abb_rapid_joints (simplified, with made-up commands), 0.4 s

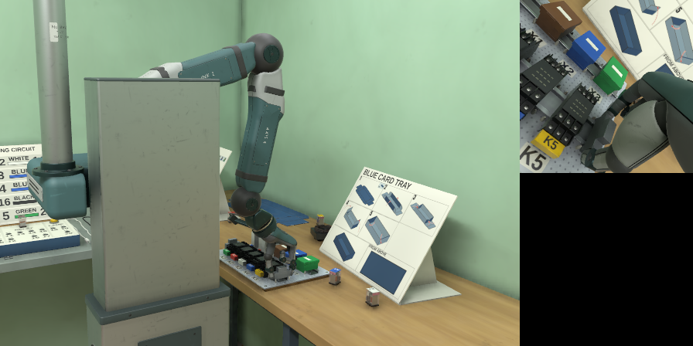R joints 95 63 129 -49 -5, 34 -392 34, -6 0 -100, -2 -100 0, 27, tips 15 17 124, 15 74 125, 6 45 63. Torso joints 792. Base. Camera -1063 362 556, 83 -52 -19, -52 -85 2
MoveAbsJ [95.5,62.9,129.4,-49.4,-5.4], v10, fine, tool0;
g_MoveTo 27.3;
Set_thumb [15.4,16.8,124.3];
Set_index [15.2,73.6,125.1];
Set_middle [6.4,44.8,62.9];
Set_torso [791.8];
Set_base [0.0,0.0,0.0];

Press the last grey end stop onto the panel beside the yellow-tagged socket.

MoveAbsJ [95.4,62.7,129.6,-49.3,-5.5], v10, fine, tool0;
g_MoveTo 12.3;
Set_thumb [17.1,38.5,120.1];
Set_index [17.8,52.7,120.1];
Set_base [0.1,0.0,0.0];
